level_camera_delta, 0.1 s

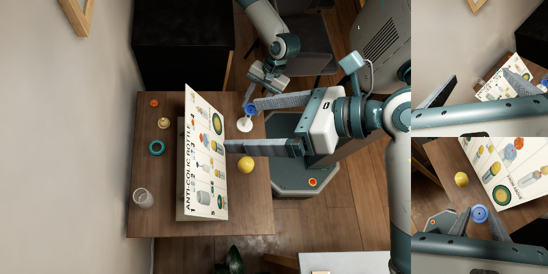R 202 902 454, -21 93 -31, -82 0 57, 48. L 99 492 212, -75 63 20, 50 35 79, 128. Base. Camera 1068, 3 94 35, 100 -4 0

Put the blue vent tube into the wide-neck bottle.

R500451500500500500498 L500500500500500500500
